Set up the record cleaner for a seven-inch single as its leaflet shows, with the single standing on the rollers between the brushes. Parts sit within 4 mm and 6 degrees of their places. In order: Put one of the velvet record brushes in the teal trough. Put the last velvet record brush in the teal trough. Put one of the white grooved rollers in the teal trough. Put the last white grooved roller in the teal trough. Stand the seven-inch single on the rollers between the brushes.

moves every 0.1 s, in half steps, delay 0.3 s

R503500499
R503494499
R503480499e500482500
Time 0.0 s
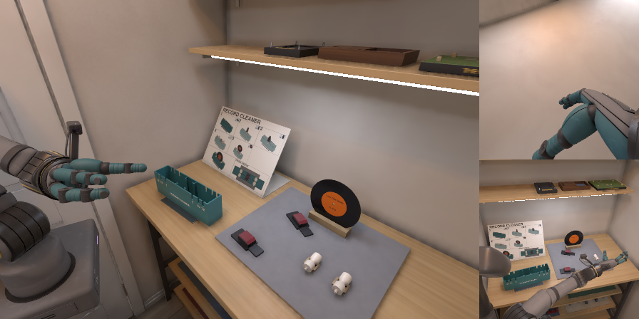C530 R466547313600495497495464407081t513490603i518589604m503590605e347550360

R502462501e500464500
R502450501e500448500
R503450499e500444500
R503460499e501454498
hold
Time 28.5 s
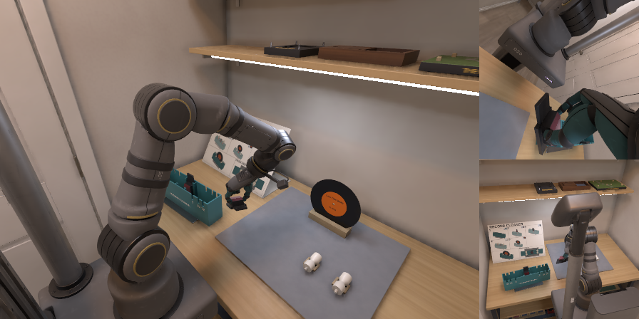C530 R500619393494597525403500477018t513518604i513559605m505537553e470538350

R447468552465532500500
R446470553465532500500
R444474552465532503500
R443478553466532504500
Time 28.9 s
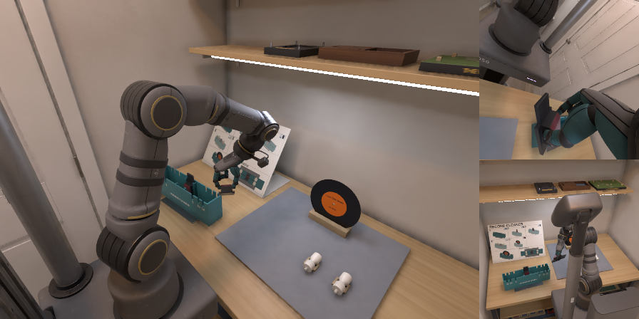C530 R492612401500600505400500495018t513518604i513559605m505537553e467537351

R444484555466532507500
R446486553466532507500
R446490553466532510500
R446492553467532512500
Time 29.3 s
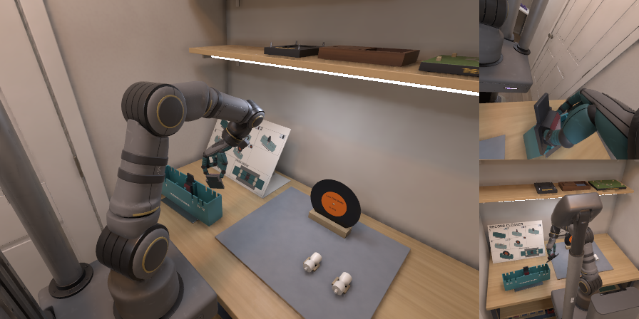C530 R482607409498599485401500514018t513518604i513559605m505537553e466539355

R444498555467532514500
R444502555467532514500
R446506553468532516500
R447510552470532517500
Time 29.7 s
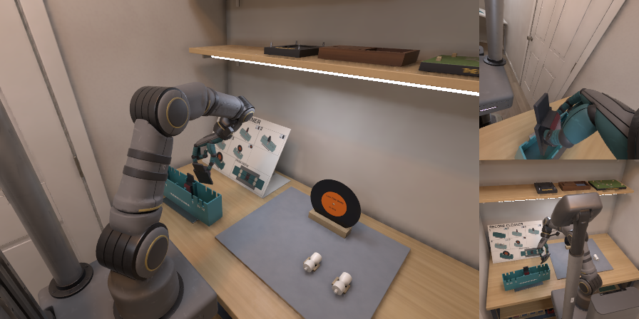C530 R472605418489593466405500532018t513518604i513559605m505537553e466542363

R449514551471532519500
R449520551471530519500
R450530546475528518500
R455540542480524516500
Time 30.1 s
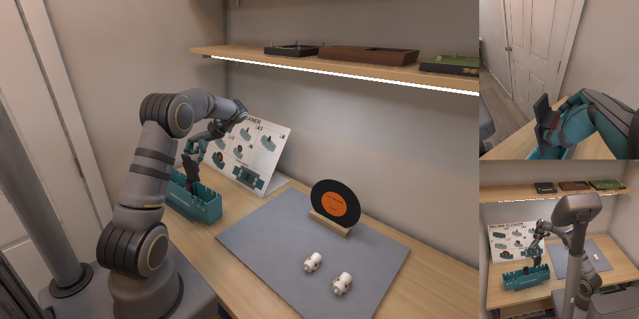C530 R463605427474584453413500548018t513518604i513559605m505537553e466547370

R466544531488516511500
R480542519493508507500
R491528508
Re507504502
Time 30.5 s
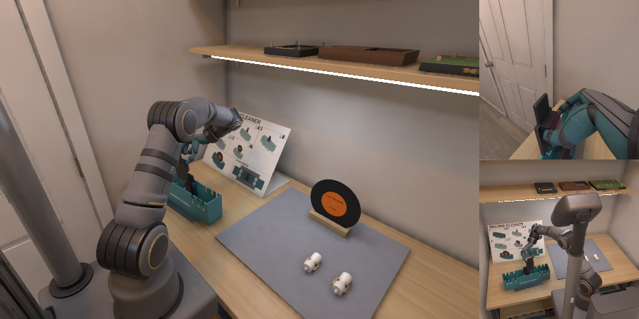C530 R453610435457573446422500562018t513518604i513559605m505537553e467553377

hold
hold
hold
hold
